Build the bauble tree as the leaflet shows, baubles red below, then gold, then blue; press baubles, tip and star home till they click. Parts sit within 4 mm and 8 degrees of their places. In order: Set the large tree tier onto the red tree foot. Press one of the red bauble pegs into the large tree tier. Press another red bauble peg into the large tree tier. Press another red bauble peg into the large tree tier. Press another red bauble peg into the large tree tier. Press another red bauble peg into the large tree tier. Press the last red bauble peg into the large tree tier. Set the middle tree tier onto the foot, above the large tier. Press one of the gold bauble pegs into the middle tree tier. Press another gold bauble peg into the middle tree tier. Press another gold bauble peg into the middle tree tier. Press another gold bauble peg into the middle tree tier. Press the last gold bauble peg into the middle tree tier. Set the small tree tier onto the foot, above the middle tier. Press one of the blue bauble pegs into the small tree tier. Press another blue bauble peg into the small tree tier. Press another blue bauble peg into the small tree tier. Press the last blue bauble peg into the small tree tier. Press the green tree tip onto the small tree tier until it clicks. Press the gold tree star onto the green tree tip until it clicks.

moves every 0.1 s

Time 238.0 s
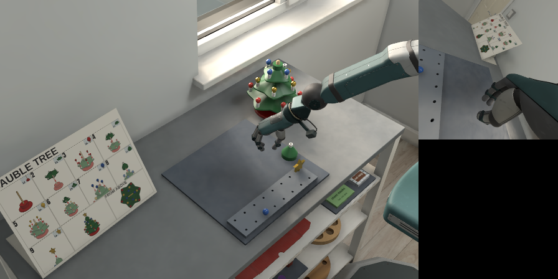C543 R541762522500599513400500504022t515528625i524565625m507565625e643662503

R496516443499488500500
R496516443499488500500
R496516443499488500500
R497518444499488500500
R496520445499489500500
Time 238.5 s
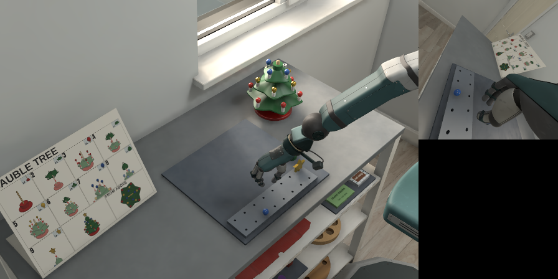C543 R539769497498599513401500485022t515528625i524565625m507565625e638664497

R497526455499491500500
R498531472500495500500
R500530487500498500500
R500523495
R500513498
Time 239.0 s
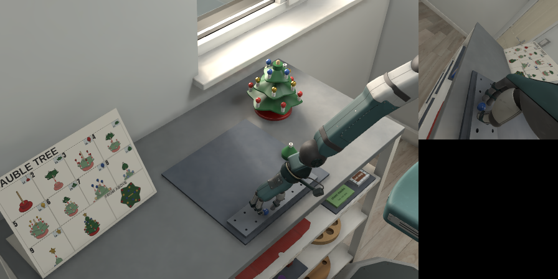C543 R538784482497599512403500474022t515528625i524565625m507565625e628668493

R500506499
hold
R500500500500500500500
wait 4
Rt500506500i500496500m500495500
hold
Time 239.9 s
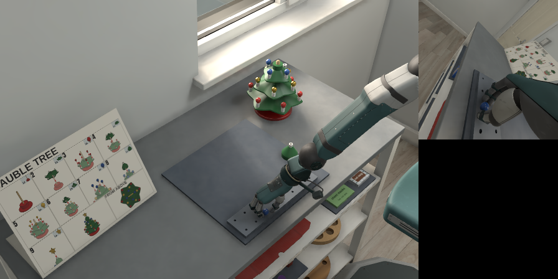C543 R538786482497599512403500474020t515529625i524565625m507564625e627669493

Rt500506500i500496500m500495500
Rt500501500i500496500
Rt500502499i500499500m500499500
Rt501510497i500497499m499496498
Rt502518494i499494498m499493497
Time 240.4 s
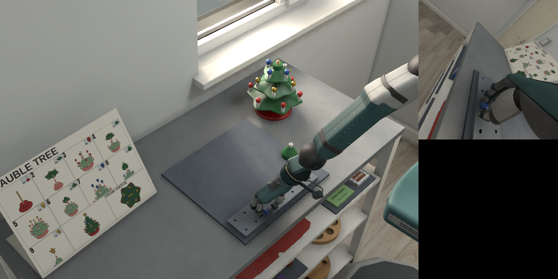C543 R538786482497599512403500474012t515533624i524561625m506560625e627669493

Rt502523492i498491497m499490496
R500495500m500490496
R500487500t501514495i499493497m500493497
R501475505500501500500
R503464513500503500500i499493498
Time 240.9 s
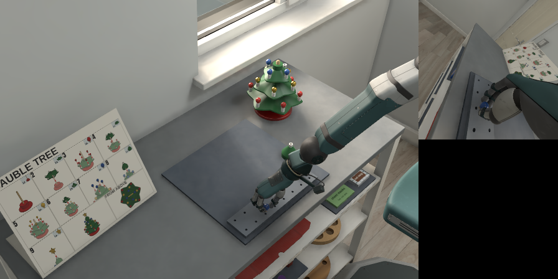C543 R538780482497599512403500474011t515535624i524561625m506560625e630667493

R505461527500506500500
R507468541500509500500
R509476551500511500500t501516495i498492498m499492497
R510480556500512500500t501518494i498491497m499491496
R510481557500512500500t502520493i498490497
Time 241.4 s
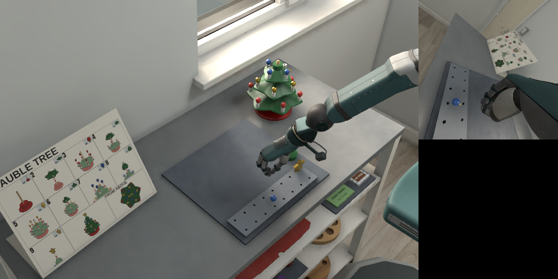C543 R542764505499599512400500492000t516546621i522555624m506554623e643662499

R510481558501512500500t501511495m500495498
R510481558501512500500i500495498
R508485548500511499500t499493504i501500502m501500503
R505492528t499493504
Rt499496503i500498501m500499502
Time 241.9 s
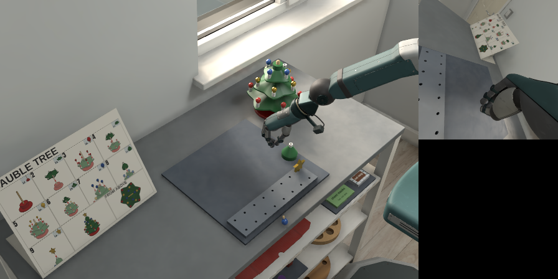C543 R546757525501599511400500509000t515543623i524556626m506553625e649660502

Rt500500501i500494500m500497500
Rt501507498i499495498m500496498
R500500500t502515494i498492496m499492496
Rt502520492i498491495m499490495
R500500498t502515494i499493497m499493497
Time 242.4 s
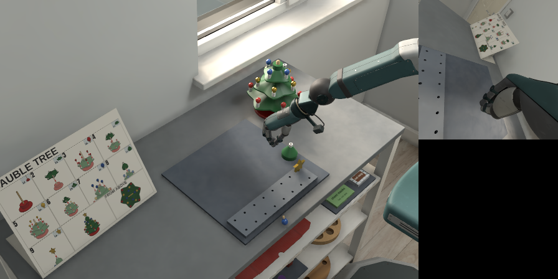C543 R546757525501599512400500508000t515545623i524552625m506550624e649660502

R501502495501497501500t501504498i500499499m500500499
R502505490503494502500t500490500i500509500m500510500
R504509482505490504500t499482501i501513501m500516501
R505512476507487505500i501512501
R505514472508485506500i500508501m500508501
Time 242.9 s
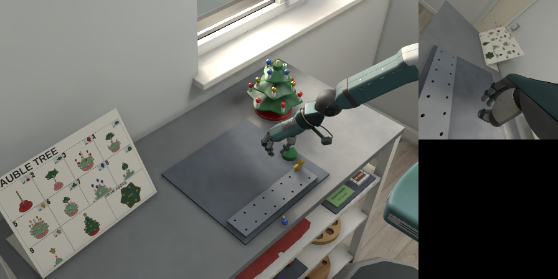C543 R547760519495598519400495495017t515531624i525563625m506564625e650660501

R505515471508485507500i499503500
R505516470509485507500
R506516470509485507500
R506516469509485507500
R506516469509485507500
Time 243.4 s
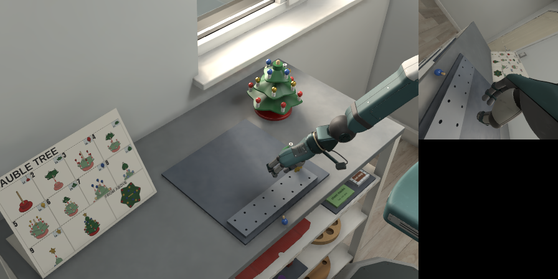C543 R549769504474591531408486464024t515527624i524566625m506566626e650660498

R506516469509485508500
R506516469509485508500
R506517469509485508500
R506517469508486508500
R506517469508486509500
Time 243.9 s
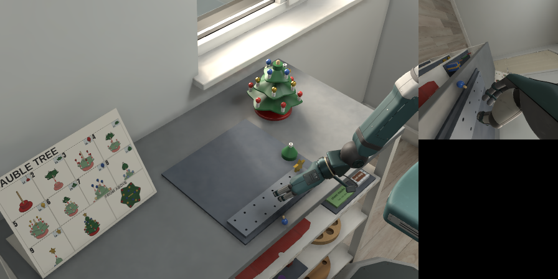C543 R551777489452580536423481439024t515527624i524566625m506567626e643662495

R506516470509486509500
R506516472508487509500
R505514475507489508500
R504510481505492506500
R503506488503495504500
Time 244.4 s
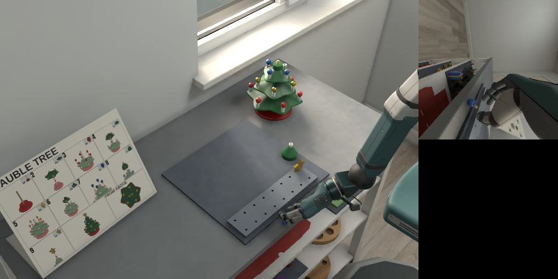C543 R553783477435568534439481423024t515527624i524566625m506567626e632666490

R502503494
hold
hold
R500500500500500500500
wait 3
R500507499
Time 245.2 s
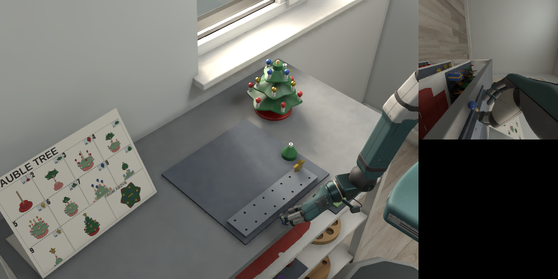C543 R553784476434567534440481422024t515527624i524566625m506567626e631667489

R500515499
R499519499
R499516499
R500509499
R501503500
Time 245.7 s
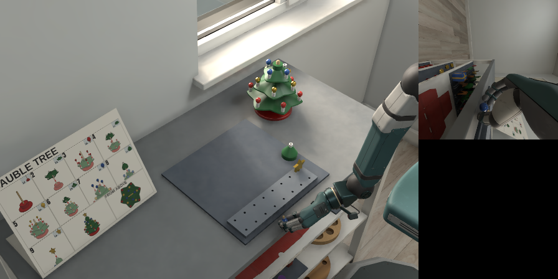C543 R553791476434567534440481422024t514527624i524566625m506567626e623672487

Rt501500500
hold
Rt502499501
R500500500500500500500
hold
Rt503499500
hold
Rt503498500
Rt502504500i500495500m500494500
Rt501504500
Rt501505500i500495500m500494500
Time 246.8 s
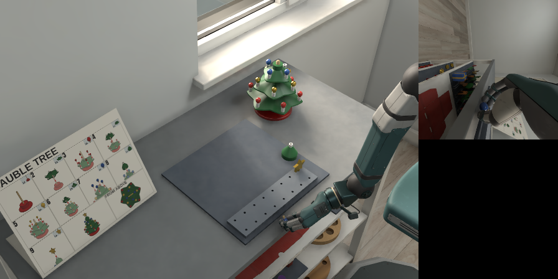C543 R553791476434567534440481422016t515531624i524563626m506561626e623672487

Rt501504500i500494500m500494500
Rt500504500i500494500m500494500
Rt500499500i500493499m500499499
Ri500491499
Rt500506498i499495498m500496498
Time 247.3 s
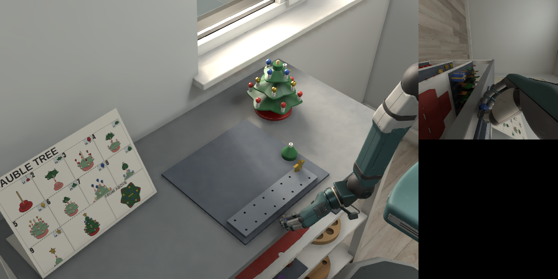C543 R553790475434567534440480422013t515530625i524559627m506559625e623672487

Rt501516495i498492497m500492497
Rt502523492i498490495m500489496
R501500501t503523493i498489496
R500493500i498489496m499489496
R500485501501500499500t503521493m499489495
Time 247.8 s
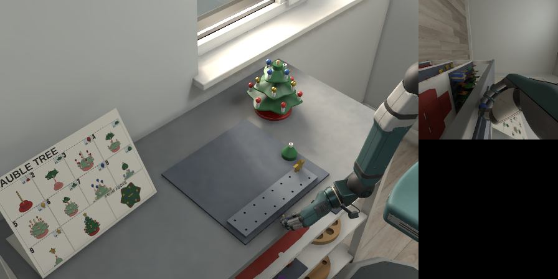C543 R553789475434567534440481422008t515534624i524559626m507557626e624671487

R498475504505499496500t502517494i498490496m499490495
R496471509510498493500t501514495i498491497m499492496
R494477512513497490500t501515495m499491496
R494486514514496489500t501518493i498490496m499491495
R493492515514495488500t501520493i498489496m500490495
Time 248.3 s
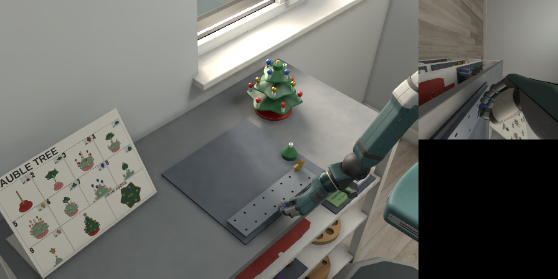C543 R551779480441569542443502418009t516534624i524558626m506556625e640663492

R493495515513495487500t502521492
R493498515513494487500m499489494
R493499516512494487500t501520492
R493499516512493487500
R493499517511492486500
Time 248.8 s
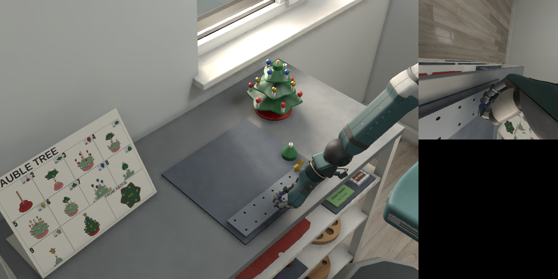C543 R548777489453570553459536416007t516535624i525558626m505556625e641663493

R493500517510492486500
R493500516509492486500
R494499517509491486500
R494499517508490485500
R493499517507490485500
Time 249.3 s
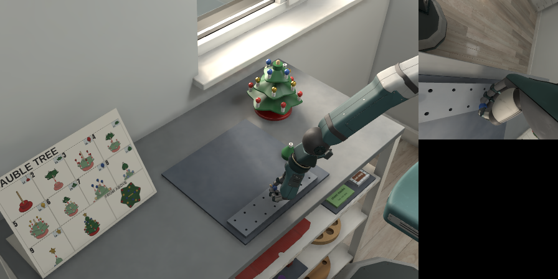C543 R545777497463573558485557419007t516535624i525558626m505556625e635665495

R493499518506490485500
R493499518505490485500
R493499518504490485500
R493499518503490485500
R493499518502489485500
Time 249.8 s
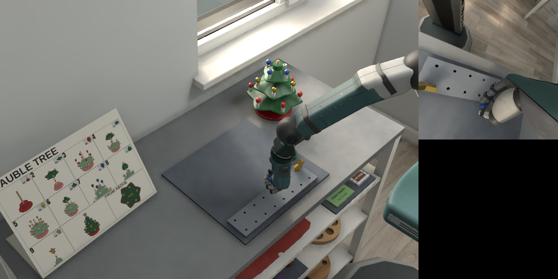C543 R542777505471576558513563423007t516535624i525558626m505556625e624670497

R493499519501489484500
R493500518500489484500
R493500518499489485500t500519493m500489494
R493499517498489485500
R493499517497489485500
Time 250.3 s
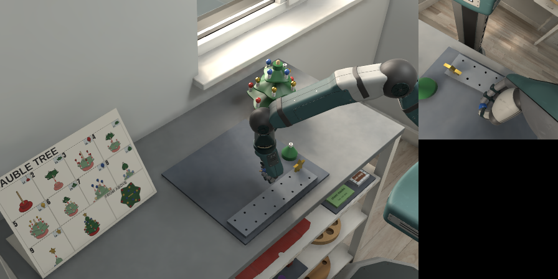C543 R539777516483584551548552430007t516535624i525558626m505556625e612680501

R492499517496489485500
R492499516495490485500
R492499516494490485500
R492500516493490485500
R492501516493491486500
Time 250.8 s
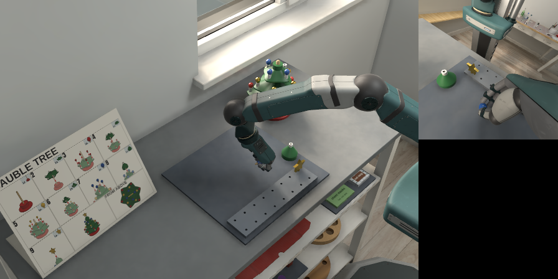C543 R536776524497591541570531436007t516535624i525558626m505556625e599695507

R493502514492492487500
R494505512492493488500
R495510508494495492500
R497513504497497496500
R499508500499499498500t499516495i497491497
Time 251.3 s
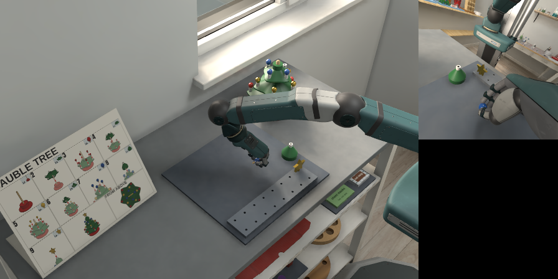C543 R534780530509595530581511443007t516535624i525558626m505556625e590714512

Rt498513496i498492497m501491495
hold
R500500500
Ri498494498
hold
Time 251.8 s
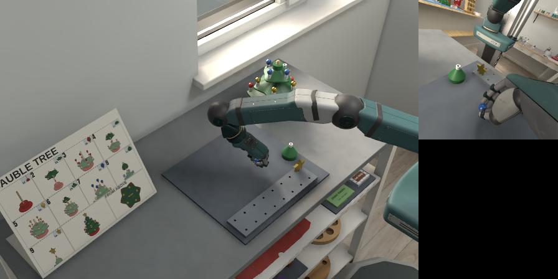C543 R534781529510595531581510442009t514533624i524557625m507557625e590715512

hold
R500504499
R500509499
R501514499
R501515499t501515495
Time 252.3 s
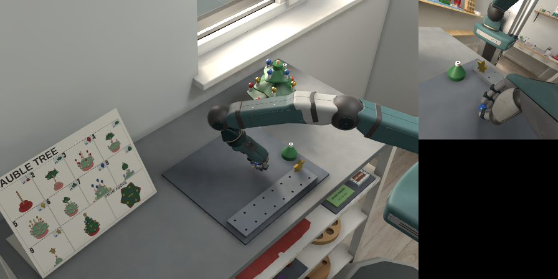C543 R534785529510595531581510443009t514533624i524557625m507557625e590716511

R501511500
R500507500
hold
R500501500
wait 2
Rt501508498i499497499m499495498
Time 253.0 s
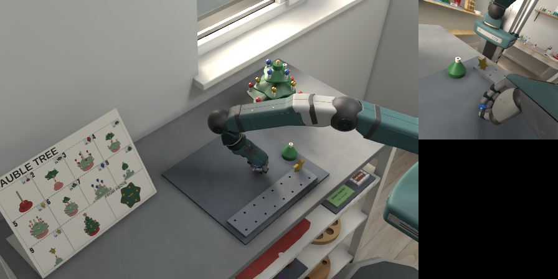C543 R534788529510595531581510443009t514533624i524557625m507557625e589717511

Rt499500500i500499500m500499500
Rt500498500i500502500m500502500
Rt500496500i500504500m501505500
Rt500493500i500509500m500510500
Ri500509500m500509500
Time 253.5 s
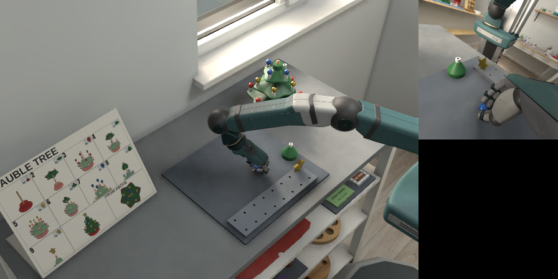C543 R534788529510595531581510443018t514529625i524562626m507562625e589717511

Rt501498500i500505500m499505500
hold
hold
Rt500501500
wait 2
R500492500
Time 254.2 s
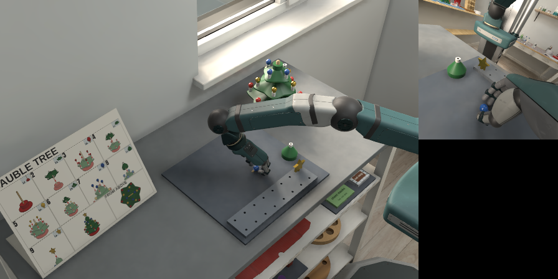C543 R534787529510595531581510443025t515527625i524567626m506567625e589717511

R500484500501501501500
R501482500504504503500
R502485500507509504500
R502490500509513505500
R501495499510514506500
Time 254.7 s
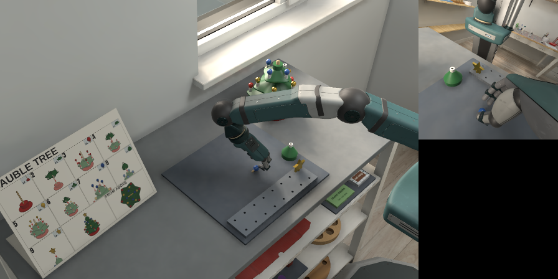C543 R534780529509591539571522433025t515527625i524567626m506567625e592709511

R501497499510515507500
R501497500509515507500
R501498501509515507500
R501499501508516507500
R501499501508516507500
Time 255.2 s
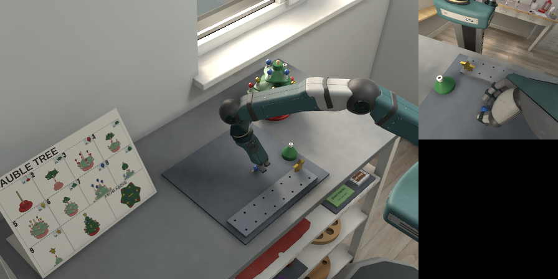C543 R535779529510586550549540423025t515527625i524567626m506567625e596700509

R501498501507516507500
R501499501507516507500
R501499501506516507500
R501499501506516507500
R501499501505517508500
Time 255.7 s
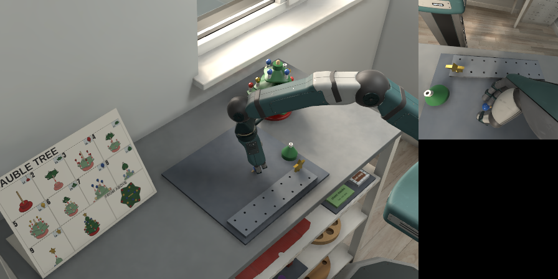C543 R535778529517581557516555418025t515527625i524567626m506567625e601693509

R500499501505517508500
R501500502504517507500
R500500502504517507500
R501499502503517508500
R501499501503517508500
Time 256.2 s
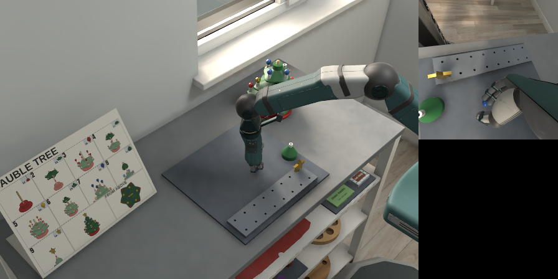C543 R536778530524579557483561422025t515527625i524567626m506567625e605688509

R501499501503517508500
R500500501502517508500
R500499501502518508500
R501499501501518508500
R501499502501517508500
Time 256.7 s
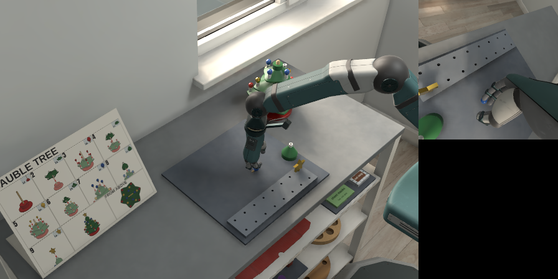C543 R536778530530581550451558435025t515527625i524567626m506567625e610682509

R501500502500517508500
R501500501500517508500
R501499501499517508500
R501499502499517508500
R501499502499517508500
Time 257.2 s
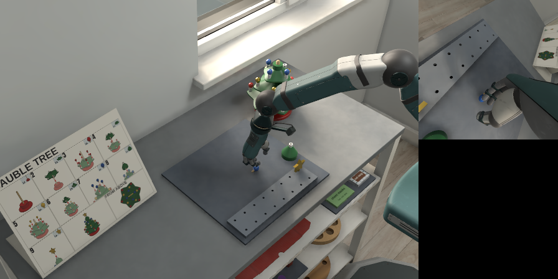C543 R537778531532586540426549454025t515527625i524567626m506567625e615678509

R501499502498517508500
R502499501498517508500
R502500501497517509500
R502500502497517509500
R502500502497517509500
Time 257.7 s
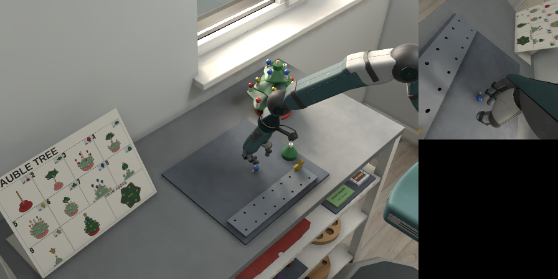C543 R537778531529592526409535478025t515527625i524567626m506567625e620674509

R501499502496517509500
R502499502496516509500
R502500502496516509500
R502500502495516509500
R502500502495516509500
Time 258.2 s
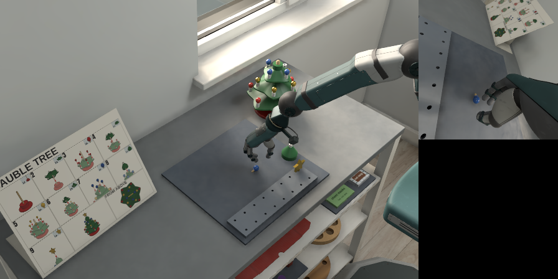C543 R538778531519598511402519505025t515527625i524567626m506567625e625671509

R503500502495515509500
R503500502494515510500
R503500502494516510500
R503501502493515510500
R503501502493515510500
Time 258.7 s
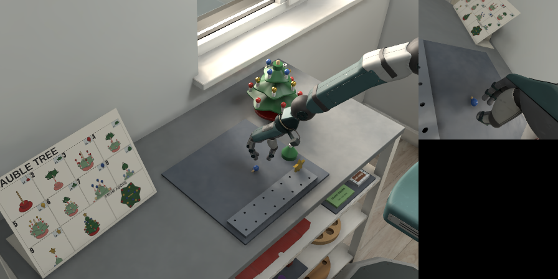C543 R538779532502600497405503531025t515527625i524567626m506567625e630668509

R503501502493514510500
R503501502493514510500
R503501502492514511500
R503501502492514511500
R503502502492513511500
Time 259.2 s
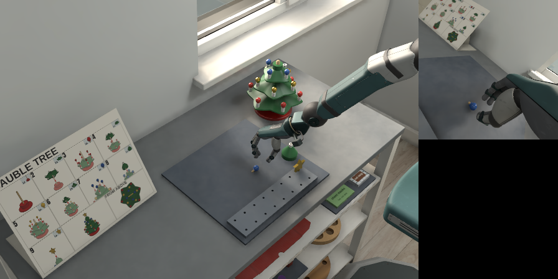C543 R539779532481597485416492554025t515527625i524567626m506567625e632667509

R504503502491513511500
R504503502491513511500
R503503502491512511500
R503503502491511511500
R503504502490511511500
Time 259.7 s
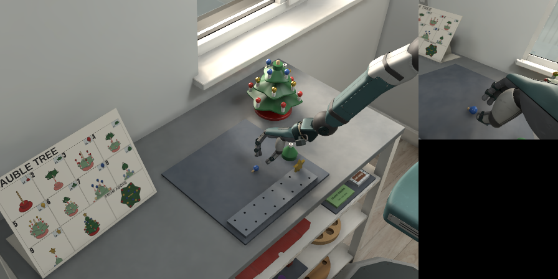C543 R540780533458588477432487573025t515527625i524567626m506567625e632667510

R503505501490511511500
R503505501491509510500
R502505501494507508500
R502505501496504505500
R501503501498502503500
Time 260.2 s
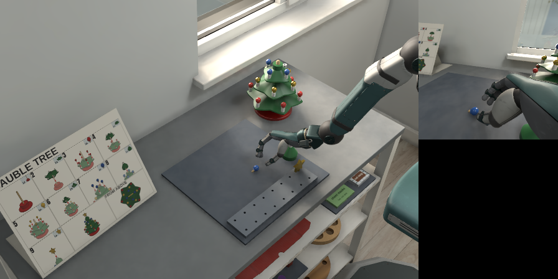C543 R540782533444578473444488582025t515527625i524567626m506567625e628669512

hold
hold
R500500500
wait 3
R496503497500499500500
R491506494
R487510492500498500500
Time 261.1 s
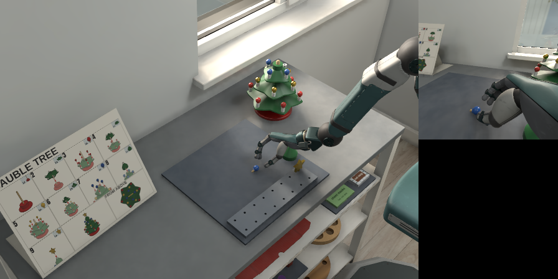C543 R539783532443577472443488582025t515527625i524567626m506567625e626671512

R487513492500497500500
R491513494
R497510497
R500506499
R501502500
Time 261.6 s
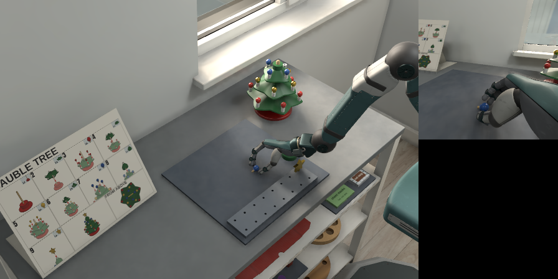C543 R535788529443577471441487580025t516527625i524567626m506567625e620675512

Rm500499500
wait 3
Rm500498500
hold
Rt499499500
hold
Rt499505500i500494500m500494500
hold
Rt499505500i500494500m499494500
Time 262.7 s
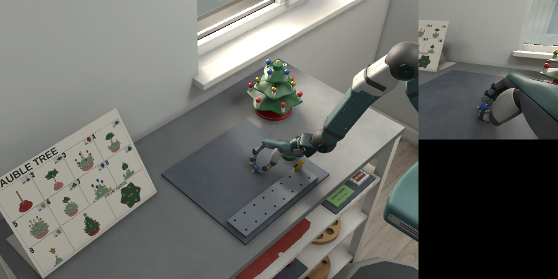C543 R535788530443577471441487580018t515530625i524563626m507565626e620675512

Rt500505500i500494500m499493499
Rt500505500i500494500m499493499
Rt500503500i499493500m500492499
Rt500505499i499497499m500496499
Rt501513495i498494497m499494496
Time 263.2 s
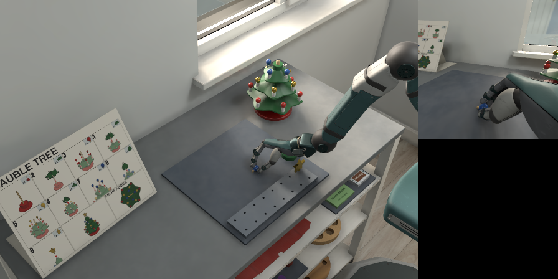C543 R535788530443577471441487580011t515533625i524557626m507561626e620675512

Rt502521492i498491496m499491495
Rt502522492i498490496m499489495
R501501500t502521492i498489496
R501494500
R501485499501499499500
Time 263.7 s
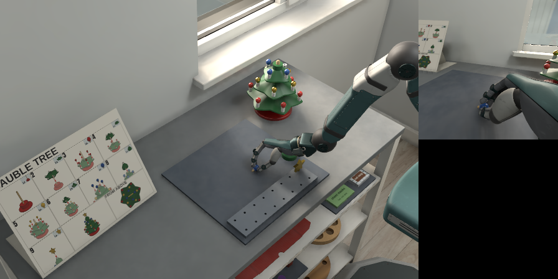C543 R535788529444577471441487580008t515535624i525556625m507561625e621674512

R502480497505496497500t502517494i497492497m499490496
R505482494510492495500t502514495i498495498m499492497
R506488492513489494500
R506492491514488494500i498494498
R506495491514488494500t501514495
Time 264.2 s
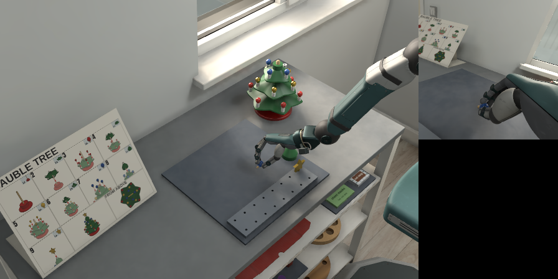C543 R538781527454586477429480568008t516536624i524557625m506561626e629668509

R506497491514488495500
R506498490514487495500
R506497490514487494500
R507498490513487494500
R507498491513487495500
